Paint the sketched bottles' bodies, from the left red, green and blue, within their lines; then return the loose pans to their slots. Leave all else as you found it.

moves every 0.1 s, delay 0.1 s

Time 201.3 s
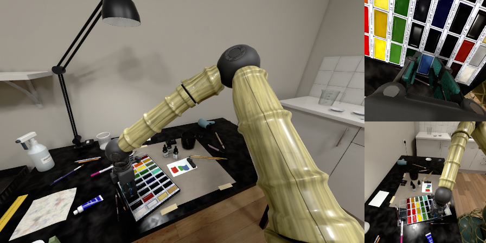C525 R439630352498600504565504424029e537503351

R500500500500500499506
hold
hold
hold
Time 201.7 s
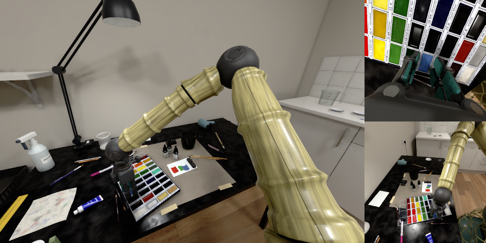C525 R439631352499600504565504424035e537504352

hold
R500491499e506498499
R501479498501500501540e512492495
R507467494503500504540e523481487
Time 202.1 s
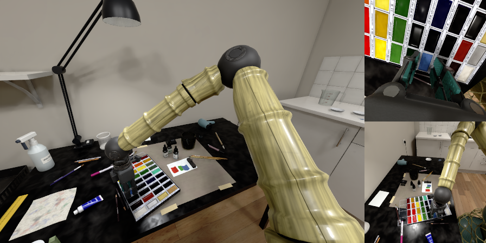C525 R439628351499600504565504424035e538504351

R513459488505500507540e534473479
R518454483507500509540e542469472
R520455481508500510534e545470469
R518462482507500509500e541476471
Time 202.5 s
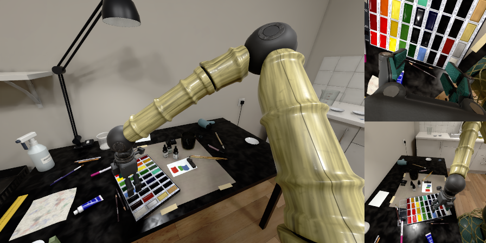C525 R445611346488598513564518425100e551493343

R515470485505500507500e534483476
R511480490503500505500e524489483
R507488494502500503500e515493490
R503494498e506498496
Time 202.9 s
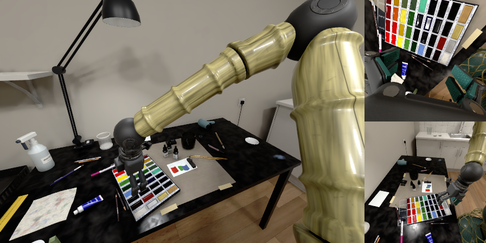C525 R451599340478595520561530427111e566485333

R500499499e501500499
Re499500500
hold
hold
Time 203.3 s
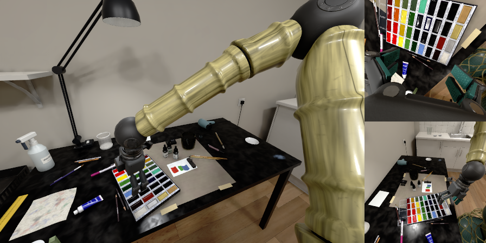C525 R452598340478595520561530427111e568484331

hold
hold
hold
hold
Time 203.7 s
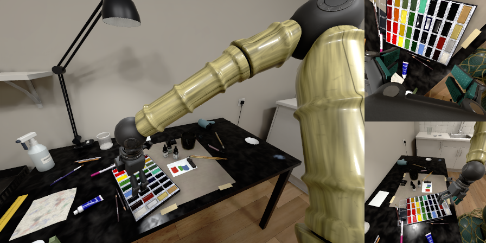C525 R452598340478595520561530427111e568484331

hold
hold
hold
hold
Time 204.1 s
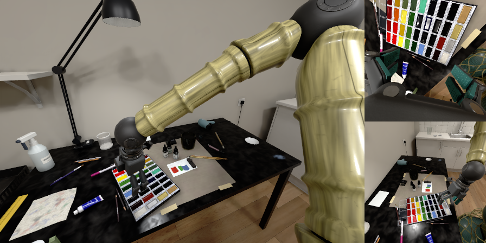C525 R452598340478595520561530427111e568484331

hold
hold
hold
hold
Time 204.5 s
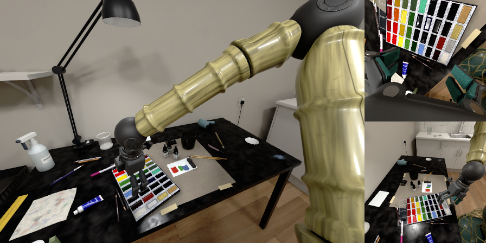C525 R452598340478595520561530427111e568484331

done
